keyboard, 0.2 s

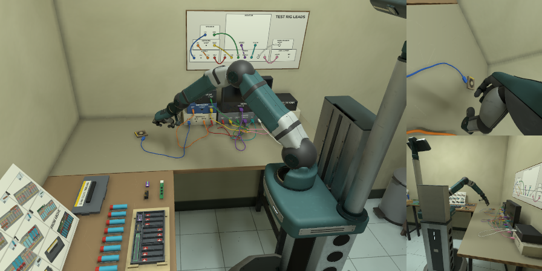R -180 715 1285, 8 90 43, -98 -1 21, 17, tips 17 23 106, 17 67 108, 6 43 74. Base. Camera 1633, 1 51 86, 100 -2 0

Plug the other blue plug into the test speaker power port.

> a48 f6 w16 i5 q6 x3 thumb 0 -1 -1 index 0 -2 0
